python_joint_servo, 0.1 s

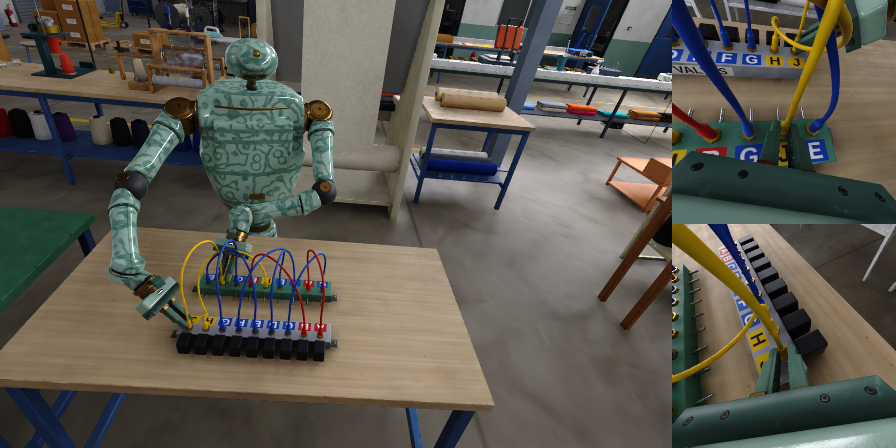R joints 62 32 -70 44 132 -57 -60, 631 -233 58, 37 63 -69, 87 -50 1, 12. L joints 58 2 -95 85 29 -72 93, 464 -132 58, 65 -36 -67, -49 -87 -1, 11. Torso joints 408. Base. Camera 1362 -61 870, -79 25 -56, 25 96 9
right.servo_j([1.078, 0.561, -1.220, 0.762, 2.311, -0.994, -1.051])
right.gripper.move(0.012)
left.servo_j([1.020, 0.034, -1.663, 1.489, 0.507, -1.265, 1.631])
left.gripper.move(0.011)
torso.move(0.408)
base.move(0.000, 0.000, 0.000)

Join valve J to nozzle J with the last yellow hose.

right.servo_j([1.080, 0.521, -1.227, 0.691, 2.309, -1.016, -1.065])
right.gripper.move(0.000)
left.servo_j([1.021, 0.019, -1.671, 1.442, 0.546, -1.236, 1.603])
left.gripper.move(0.000)
torso.move(0.406)
